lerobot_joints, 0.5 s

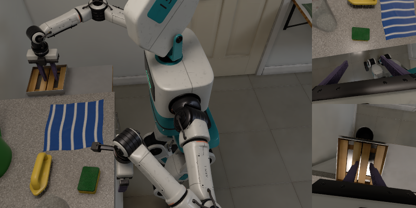R joints 102 39 -103 68 -81 85 -56, 588 -300 26, 5 -1 -100, -99 11 -5, 43. L joints 38 82 -6 134 -70 104 -134, 307 302 114, 14 -19 -97, -12 -98 18, 128. Torso joints 330. Base. Camera 267 755 1021, -12 -61 -78, -98 20 -1
{"right_j1.pos": 101.6, "right_j2.pos": 38.8, "right_j3.pos": -103.2, "right_j4.pos": 67.8, "right_j5.pos": -81.2, "right_j6.pos": 85.4, "right_j7.pos": -56.0, "right_grip.pos": 34, "left_j1.pos": 38.2, "left_j2.pos": 81.9, "left_j3.pos": -5.6, "left_j4.pos": 134.3, "left_j5.pos": -70.2, "left_j6.pos": 103.6, "left_j7.pos": -133.6, "left_grip.pos": 100, "t1.pos": 329.8, "forward.pos": 0.0, "left.pos": 0.0, "turn_left.pos": 0.0}

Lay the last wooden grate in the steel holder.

{"right_j1.pos": 102.2, "right_j2.pos": 38.1, "right_j3.pos": -103.0, "right_j4.pos": 66.4, "right_j5.pos": -80.6, "right_j6.pos": 86.9, "right_j7.pos": -56.6, "right_grip.pos": 30, "left_j1.pos": 44.7, "left_j2.pos": 76.4, "left_j3.pos": -11.0, "left_j4.pos": 133.5, "left_j5.pos": -72.7, "left_j6.pos": 107.4, "left_j7.pos": -131.0, "left_grip.pos": 100, "t1.pos": 329.8, "forward.pos": -0.1, "left.pos": 0.0, "turn_left.pos": 0.0}
